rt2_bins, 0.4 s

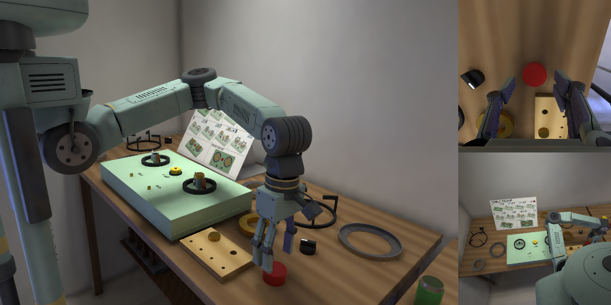R 429 -403 63, 0 0 -100, -98 20 0, 65. Base. Camera -51 -640 445, 76 57 -31, 61 -79 3

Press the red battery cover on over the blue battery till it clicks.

0 128 127 122 128 128 128 116 128 128 128
